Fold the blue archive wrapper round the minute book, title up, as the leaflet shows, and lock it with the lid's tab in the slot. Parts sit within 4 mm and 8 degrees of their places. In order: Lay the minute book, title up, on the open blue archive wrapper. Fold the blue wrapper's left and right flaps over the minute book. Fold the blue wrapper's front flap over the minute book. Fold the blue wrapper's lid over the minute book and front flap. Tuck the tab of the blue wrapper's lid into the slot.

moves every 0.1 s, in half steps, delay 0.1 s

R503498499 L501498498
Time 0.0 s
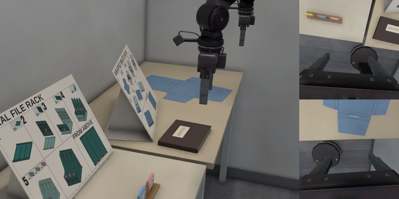C521 R608592685500600500525500597110e675490678 L542590502500600500525500597110e590490453

hold
L502500494
L502498487502498501500
L501496481504494501500
L500496476504492501500e512500489
R502498497 L499498470506492499500e515498489
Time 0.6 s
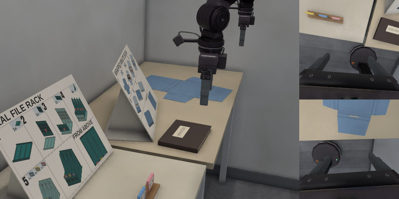C521 R608592686500600500525500597110e675490678 L541590498500600502521498598110e592490450

L499498466507492500500e520504482
L500498461508490498500e525508474
L504500459511488498500e526514472
L505504460513488499500e530518470
L509508462516488499500e533522469
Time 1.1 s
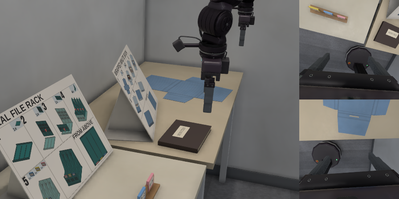C521 R608592685500600500525500597110e675490678 L541590488500599512511488599110e601494442

L513512467518488498500e533528469
L514518476521490497500e533534469
L516522484524490497500e532542471
L519528494527492496500e531550473
L520532509528494498500e529556476
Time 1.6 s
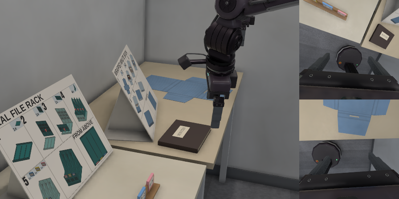C521 R608592685500600500525500597110e675489678 L545596483501594533501467594110e611505433

L522534525531496497500e521560483
L522536542536500498500e518568488
L521536561537504499500
L522534581537508499500e500586500
L524530596537512499500e492592509
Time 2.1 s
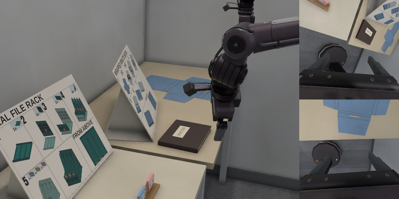C521 R608592685500600500525500597110e675489678 L550606497504578562501438578110e615525430

L520522616540518501500e479590520
L522514624539522503500e468584529
L522504631535524505500e460576538
L524500631530526506500e452566545
L523496625525530510500e443550551
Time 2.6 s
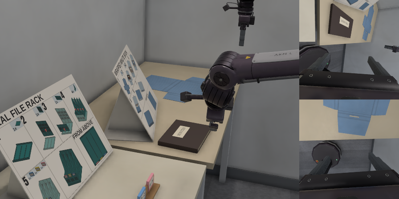C521 R608592685500600500525500597110e675490678 L555610531519553583517415550110e606546439

L521492614519532515500e439534553
L519492600514534519500e437522556
L516496586507534522500e436510558
L512498571502532526500e437496556
L507502558497532529500e438484555
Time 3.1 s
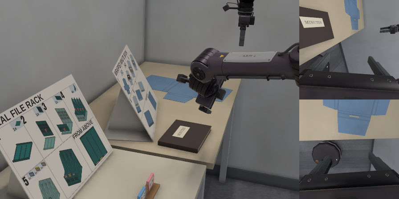C521 R608592686500600500525500597110e675489678 L560609558536549579546417530110e589551454

L500504546493532532500e440478556
L494504537490532532500e442470557
L488502528487532533500e446460558
L483502518486532534500e453456555
L478504507486532534500e457450553
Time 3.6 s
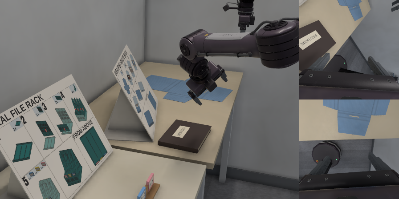C521 R608592686500600500525500597110e675489678 L557610568540568561577438518110e574542468

L473502496483532535500e463446550
L467498485482532536500e470444545
L461498476482532536500e475444541
L458494466481532535500e480444537
L453490458479530534500e486448531
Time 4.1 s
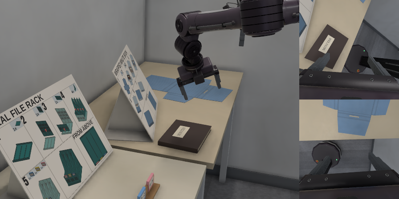C521 R608592686500600500525500597110e675490678 L547610564529588537595469498110e567526478

L451486454479530531500e487452530
L454482454478528529500e492454529
L457480453479526527500e496456524
L460478453481524524500
L463478458482522519500
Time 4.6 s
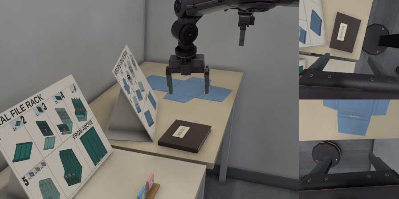C521 R608592686500600500525500597110e675489678 L534606552510599513597493476110e565514483

L470480462484518516500
L474480470487514513500
L483484476489510509500
L487488484493508507500
L493494488
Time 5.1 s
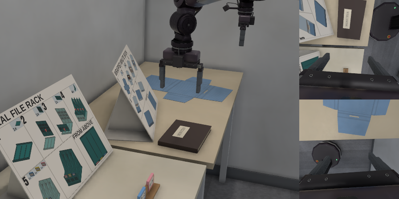C521 R608592686500600500525500597110e675489678 L527601545501600500593500464110e565509485

hold
L502498497500500500500
hold
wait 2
L502500497
L503500495
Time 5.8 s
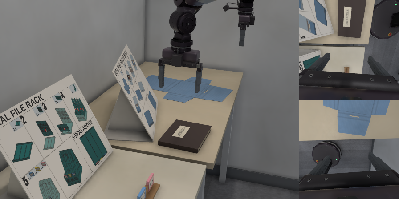C521 R608592686500600500525500597110e675489678 L527601544500600500593500463110e566508485

L503498495
hold
hold
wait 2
R504500498499500502500
R503502495496502502500
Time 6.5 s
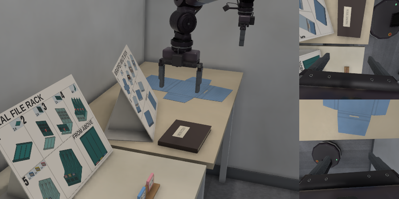C521 R608592686500600499525501597110e676490678 L527601544500600500593500464110e566508485

R505504493495502504500e505516506
R506510492492502504500e510526510
R503514488491502506500e510532510
R501516484488502507500e512536511
R497520479487502508500e514544512
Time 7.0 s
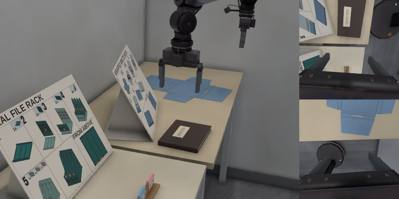C521 R608595684496600492526508596110e679494680 L527601544500600500593500463110e566508485

R493524471484502509500e513554513
R487526462482500509500e510560514
R483528454480496511500e504564512
R475530444478494511500e501572513 L502500497
R466530433478490511500e491578513
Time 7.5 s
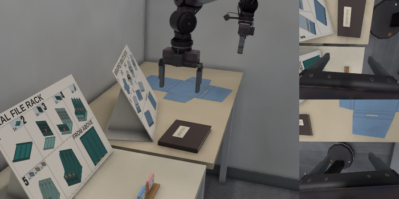C521 R604603674487596475524527593110e683507683 L527601544500600500593500463110e566508485

R460528424478486511500 Le500494507
R454526415478484511500
R447520408479480513500e459578503
R444516401481476514500e446562502
R440510393483470515500e431558499
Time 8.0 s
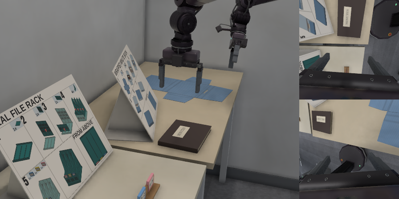C521 R591610653483587453506548588110e677527685 L527601544500600500593500464110e566507485

R443506388487466513500e420554493
R446502391492464512500e410540489
R451498394497462512500e405524486
R457494400501462513500e403512482
R462490406504460512500e402500477
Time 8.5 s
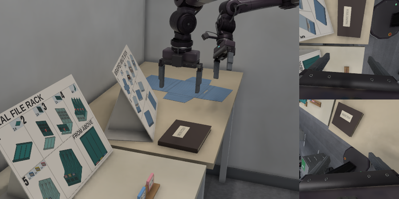C521 R575612620493581441467554577110e650539682 L527601544500600500593500464110e566507485

R467490417508458513500e403488472
R471490429513458513500e403476468
R474490443518460512500e408464464
R476490457521462512500e413452460
R479490471524464511500e423450457
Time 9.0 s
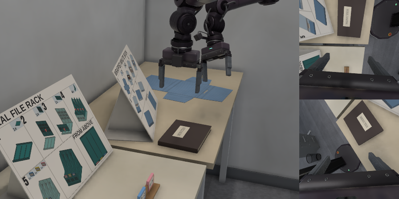C521 R566609602505588452433539563110e625531673 L527601544500600500593500464110e566507485

R479488485525468513500e432446458
R479488495526470511500e441442455
R477486506526472511500e450446456
R475484515526476511500e458446455
R476484520525480510500e466446457
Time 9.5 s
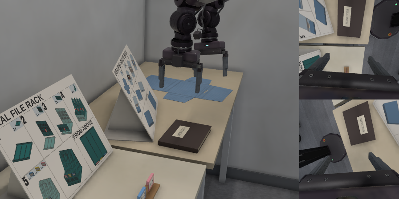C521 R560607601506597475415519550110e613519664 L527601544500600500593500464110e566507485

R478482521523482509500e472450459
R480484522522486507500e477460463
R483484522518488505500e483468469
R486484520515490506500e486472474
R490488515511494505500e490480479
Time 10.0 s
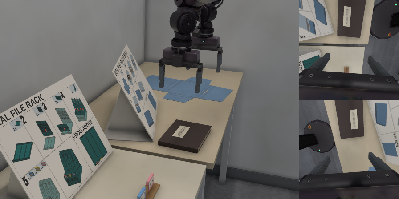C521 R553602608501600496408502538110e606504654 L527601544500600500593500464110e566507485

R494492508508496503500
R499494504
hold
hold
hold
hold
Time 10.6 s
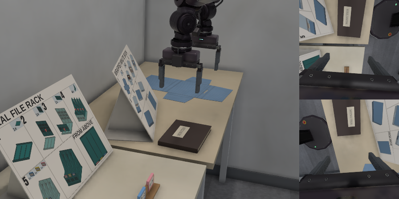C521 R552601609500600500407500537110e606502652 L527601544500600500593500463110e566507485

hold
R506498499
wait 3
R502500501 L503500499
R502510501e496512495 L503508499e498514506
R503522499e496524495 L503522499e498528506
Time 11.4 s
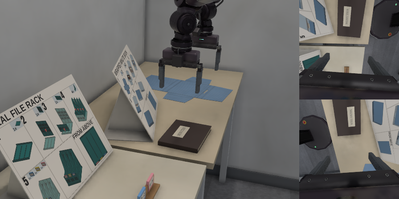C521 R552601609500600500407500537110e606502653 L527601544500600500593500463110e566507485

R503534499e496538495 L503534499e498538506
R503544499e495546497 L502544501e497546508
R503550499e493548495 L503550499e497548508
R503544499e496544495 L503544499e497544508
R503542499e496546495 L503540499e498544506
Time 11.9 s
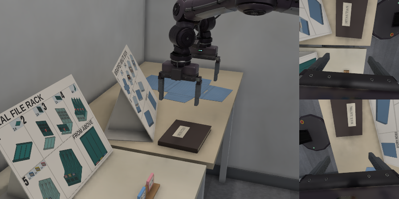C521 R552614609500600500407500537110e606514652 L527614544501600500593500464110e566520485

R503540499e497546498 L504538501e498544506
R503536499e497542498 L503536499e498542506
R503536499e496540495 L502536501e497540508
R503538499e496540495 L503538499e497540508
R502536501e496540495 L503536499e498540506
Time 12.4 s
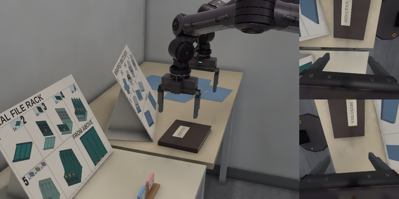C521 R552624609500600500407500537110e606523652 L527624544500600500593500463110e566529485

R502534501e498540496 L503534499e498540506
R503538499e498544496 L503538499e498542506
R503540499e498546496 L503540499e498546506
R503542499e498546496 L502542501e498546506
R503536499e498544496 L500536500e498544506
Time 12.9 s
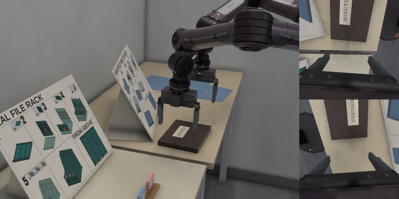C521 R552636609500600500407500537110e606537652 L527637544500600500593500464110e566542485

R503526499e499536497 L503526499e499536504
R502512501 L503512499e499520504
hold
hold
hold
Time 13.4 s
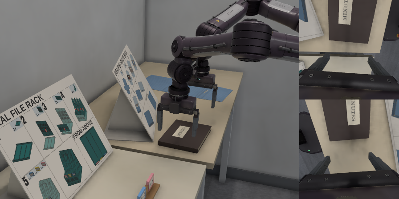C521 R552640609500600500407500537110e606541653 L527640544500600500593500464110e566547485

hold
hold
R501522496500500500460 L502522501500500500460
R497544491500500500460 L501544503500500500460
R495552489500500500460 L498552503500502500460
R495544494500502500460 L497544505
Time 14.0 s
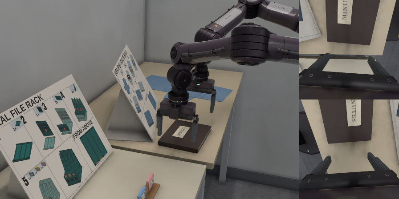C521 R551648608500600500407500537091e603546650 L526648544501600500593499463098e565551487

R501524496500502500460 L499524504501500503460
R502506497499500502460 L504506501499500502460
R503498499501500503460 L506498499500500500471
R503498502502500501460 L503498499
R502498501500500500473
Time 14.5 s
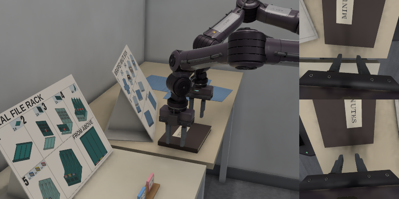C521 R551651607500600500407500537019e602548650 L526651545500600500593500463040e564553488

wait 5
L502498501
hold
hold
hold
R499516494 L505514506
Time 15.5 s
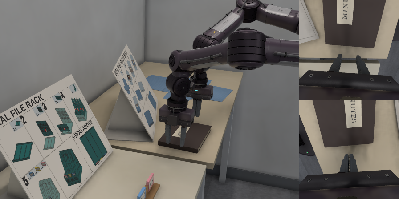C521 R551651607500600500407500537002e603548650 L526651545500600500593500463040e564553488

R496532488 L505530513
R494534484 L506534516
R495528482 L509528516
R499516484 L510516514
R497504486 L508504513
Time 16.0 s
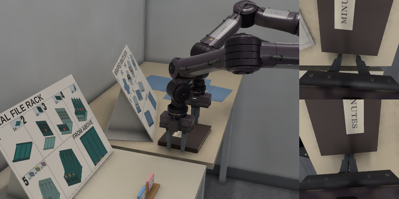C521 R549659603500600500407500537002e599553646 L527659549500600500593499463040e563557492

R497498491 L507498512
R498498489 L508498510
L507496512
R498494489 L507494512
R498488489 L507486512
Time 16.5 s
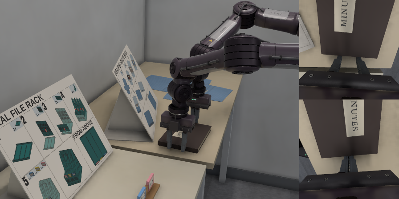C521 R549659603501600501407500538002e599553644 L528659550500600499593500463040e563557493

R499480487 L509478511
R507472486e501482498 L516472509
R517468482 L524470507
R529472479 L537474503
R540478477 L548480501e505486479
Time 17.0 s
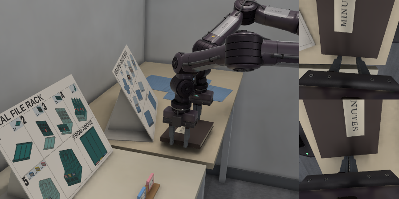C521 R553654602501600501407500538002e600549646 L532653548500600499593500463040e564554489

R543482476 L553484500
R541486475 L552488499
R532490478 L542492502
R520494482 L530494506
R507496486 L518494510
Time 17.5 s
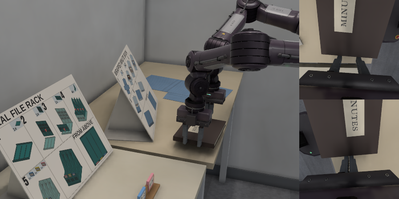C521 R563652599501600502407500538002e603548650 L542652546500600498593500463040e565553483

R502494487
hold
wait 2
B501499499
B502498496
B503498494
